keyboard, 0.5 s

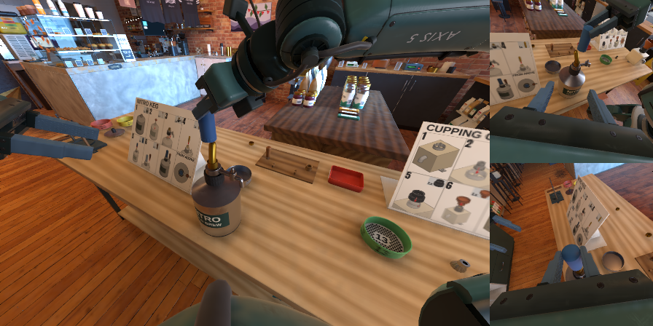R -73 109 317, -66 58 49, 60 0 80, 33. L -266 137 240, 74 52 42, 49 0 -87, 64. Base. Head -8 37. Camera 472, 0 60 80, 100 0 0

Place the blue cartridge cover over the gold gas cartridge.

R> a1 f14 w1 k1 x11
